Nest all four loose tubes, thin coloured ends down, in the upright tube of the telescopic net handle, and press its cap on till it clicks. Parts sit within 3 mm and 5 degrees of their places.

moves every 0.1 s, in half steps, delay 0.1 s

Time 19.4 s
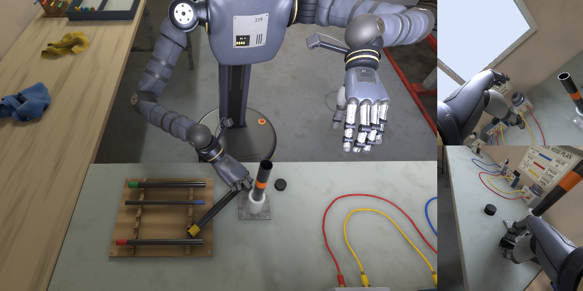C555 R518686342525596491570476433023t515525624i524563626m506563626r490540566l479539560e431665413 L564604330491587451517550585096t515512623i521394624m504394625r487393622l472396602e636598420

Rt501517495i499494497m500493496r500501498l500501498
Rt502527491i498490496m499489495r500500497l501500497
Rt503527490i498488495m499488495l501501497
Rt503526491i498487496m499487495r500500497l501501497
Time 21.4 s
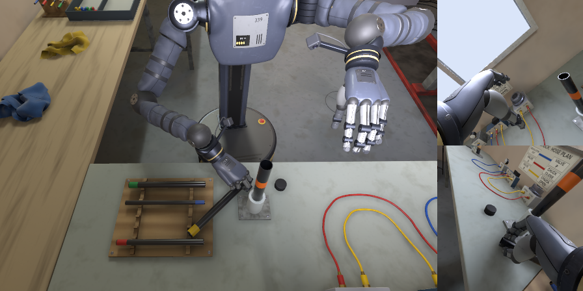C555 R518685342525596492570476433019t515528624i524561625m506562625r491540559l480538554e431664413 L564604330491587451517550585096t515512623i521394624m504394625r487393622l472396602e636598420

R496446506501500497500
R496432506501504491500
R498422505502508484500
R499412507504512479500
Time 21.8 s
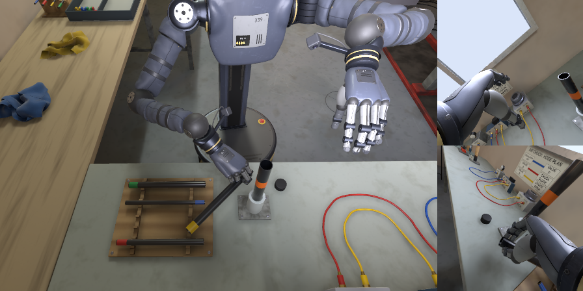C555 R517673343529595491567473431019t515528624i524561625m506562625r491540559l480538554e429661411 L564604330491587451517550585096t515512623i521394624m504394625r487393622l472396602e636598420

R498406510506514474500
R498406510507516469500
R495408509507516469500
R492406508505516470500
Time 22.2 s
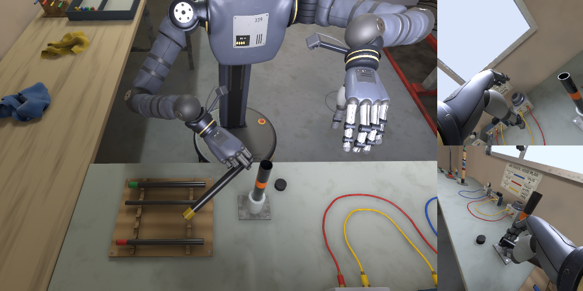C555 R517652345548587491553464423019t516528624i524561625m506562625r491540559l480538554e427659411 L564604330491587451517550585096t515512623i521394624m504394625r487393622l472396602e636598420

R493406505505516470500
R497406499507516469500
R505406491507518469500
R512406482507518469500
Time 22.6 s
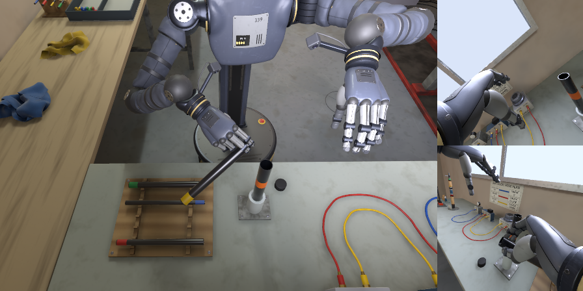C555 R517631345565575488533457416019t516528624i524561625m506562625r491540559l480538554e428658409 L564604330491587451517550585096t515512623i521394624m504394625r487393622l472396602e636598420

R518406475507516469500
R520406470507516469500
R520406470504518468500
R518408471504518468500
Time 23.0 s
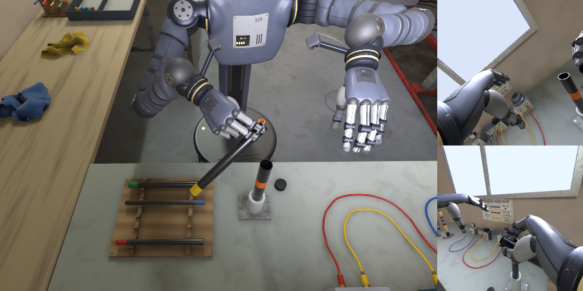C555 R522606338581556481509457410019t516528624i524561625m506562625r491540559l480538554e440654399 L564604330491587451517550585096t515512623i521394624m504394625r487393622l472396602e636598420

R515408470506518467500
R514408470506518467500
R512410471506518467500
R511412474507518469500
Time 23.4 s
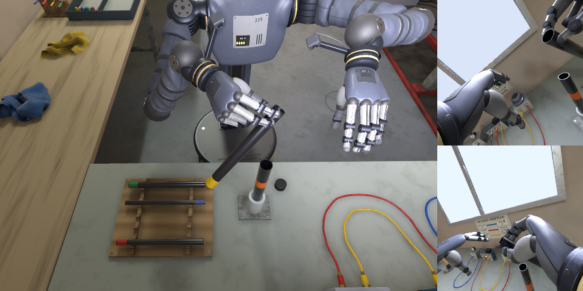C555 R525588332588538473489461409019t516528624i524561625m506562625r491540559l480538554e449650393 L564604330491587451517550585096t515512623i521394624m504394625r487393622l472396602e636598420

R509414475507518469500
R509414475504518468500
R507420475506518467500e543460480
R504432479506518467500e526462485
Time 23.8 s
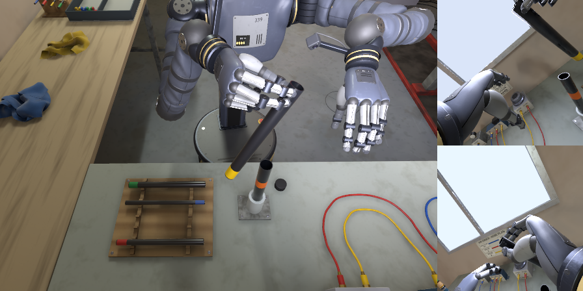C555 R528566325591515461466473410019t516528624i524561625m506562625r491540559l480538554e464639386 L564604330491587451516550585096t515512623i521394624m504394625r487393622l472396602e636598420

R500448485506518467500e515470489
R497474493506518467500e503490497
R494498500506518467500e494508502
R492514506507518469500e505524507
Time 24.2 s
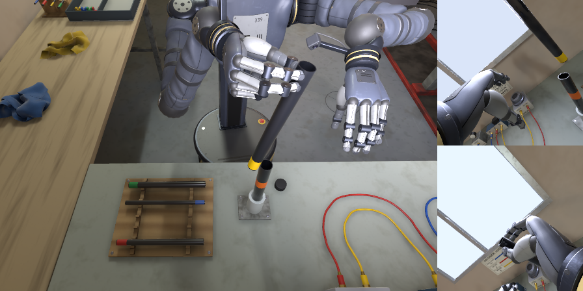C555 R527559323587498451451485414019t516528624i524561625m506562625r491540559l480538554e465636385 L564604330491587451517550585096t515512623i521394624m504394625r487393622l472396602e636598420

R490518508505516472500e510528509
R494516507504512479500e503520507
R495510504503508486500e497510503
R497506503e498504501
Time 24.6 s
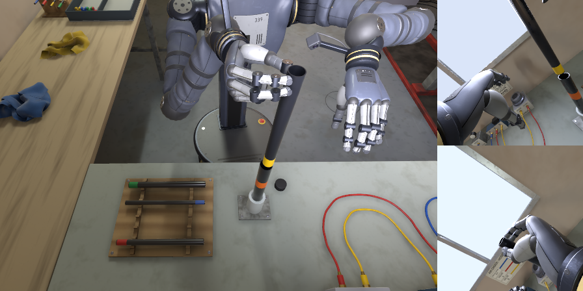C555 R525561324579484441441499420019t516528624i524561625m506562625r491540559l480538554e466640386 L564604330491587451517550585096t515512623i521394624m504394625r487393622l472396602e636598420

Re498502501
R500500500500500500500
hold
hold
hold
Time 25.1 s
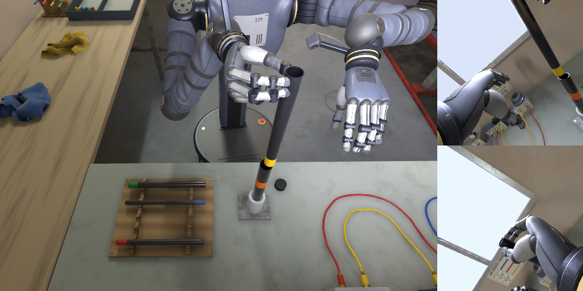C555 R525562324579483441440500420019t516528624i524561625m506562625r491540559l480538554e466641387 L564604330491587451517550585096t515512623i521394624m504394625r487393622l472396602e636598420

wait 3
R498500501
R496502502
R494506502
R494506502
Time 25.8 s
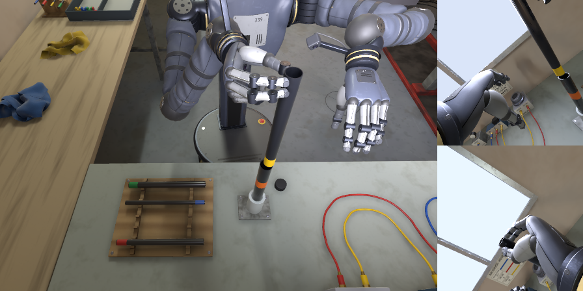C555 R524562324579483441440500420019t516528624i524561625m506562625r491540559l480538554e465641387 L564604330491587451517550585096t515512623i521394624m504394625r487393622l472396602e636598420

R494506502
R496508502
R498512501
R500512500
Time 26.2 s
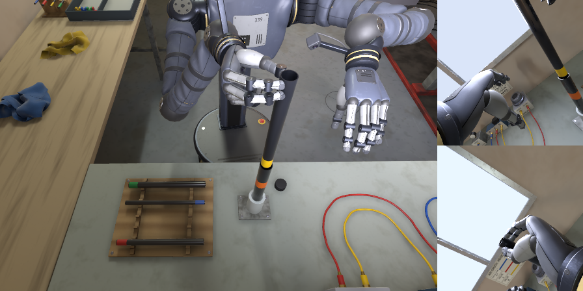C555 R523564324579483441440500420019t516528624i524561625m506562625r491540559l480538554e464643387 L564604330491587451517550585096t515512623i521394624m504394625r487393622l472396602e636598420

R500510500
R501510502
R501510502
R500508500
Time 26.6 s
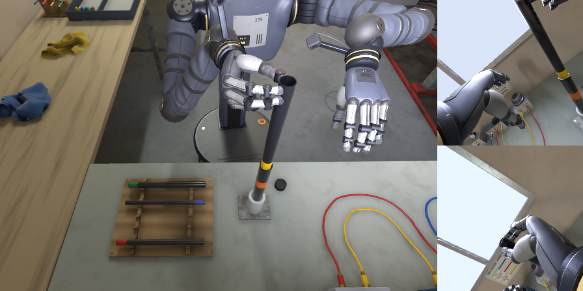C555 R523567324579483441440500420019t516528624i524561625m506562625r491540559l480538554e464645388 L564604330491587451517550585096t515512623i521394624m504394625r487393622l472396602e636598420

R500506500
hold
hold
hold
R500506500
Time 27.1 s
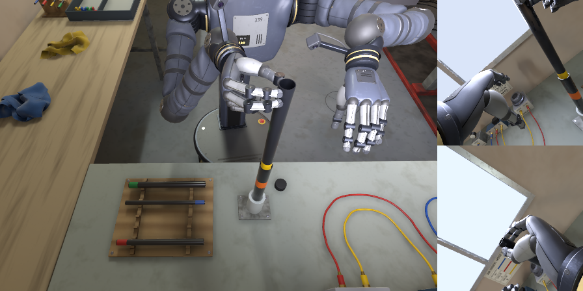C555 R523568324579483441440500420019t516528624i524561625m506562625r491540559l480538554e464646389 L564604330491587451517550585096t515512623i521394624m504394625r487393622l472396602e636598420

R502514499
R503530501501500502500e489518509
R504544500
R502560499
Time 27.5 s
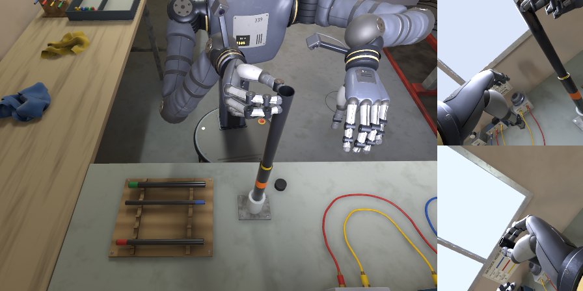C555 R524573324579484440440500420019t516528624i524561625m506562625r491540559l480538554e463649390 L564604330491587451516550585096t515512623i521394624m504394625r487393622l472396602e636598420

R503572501
R501580502e481554538
R500584500
R500586500
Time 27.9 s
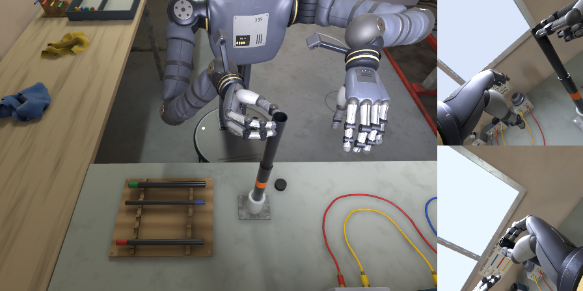C555 R524589324579484441440499420019t516528624i524561625m506562625r491540559l480538554e460660397 L564604330491587451516550585096t515512623i521394624m504394625r487393622l472396602e636598420

R500586500e487552547
R500582500e484546546
R500578500
R501566502
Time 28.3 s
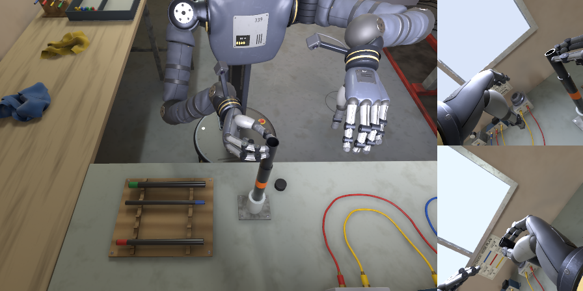C555 R524608324579484441440499420019t516528624i524561625m506562625r491540559l480538554e457671407 L564604330491587451517550585096t515512623i521394624m504394625r487393622l472396602e636598420

R501550502
R500532500
R500518500
R500508500
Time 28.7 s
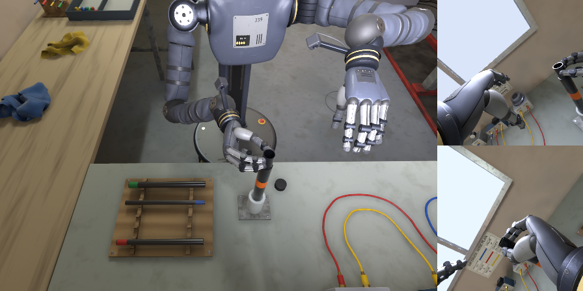C555 R524617324579484441440499420019t516528624i524561625m506562625r491540559l480538554e457677414 L564604330491587451516550585096t515512623i521394624m504394625r487393622l472396602e636598420

hold
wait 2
R500498500t501513497i499493498m500494498
R500496500t501500500i500499500m500499500
R498494501t500499500i500502500m500501500
